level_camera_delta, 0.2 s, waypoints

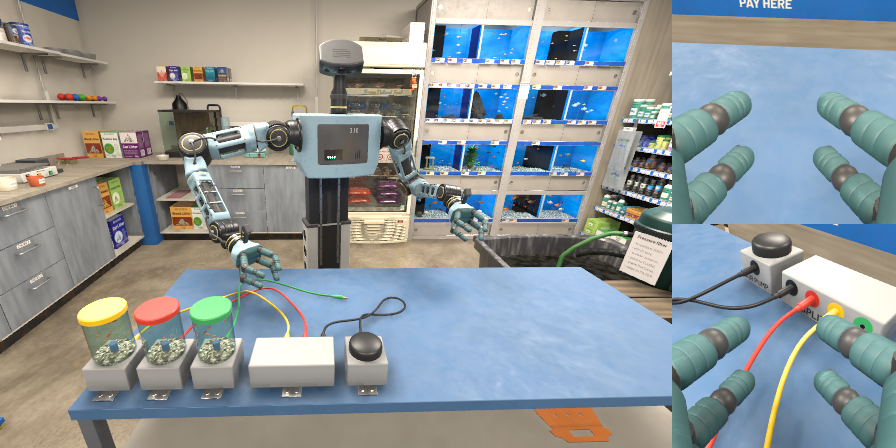R -175 424 727, 71 31 -64, -67 0 -74, 36, tips 19 -26 131, 19 26 131, -19 26 131, -19 -26 131. L 439 367 906, 9 32 -94, -100 0 -10, 36, tips 19 26 131, 19 -26 131, -19 -26 131, -19 26 131. Base. Camera 1411, 0 35 94, 100 -1 0

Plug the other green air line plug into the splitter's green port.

R559498561502451501499i500500500m500500500r500499500 L500500500499499500501i500500500r500500500 B500500500
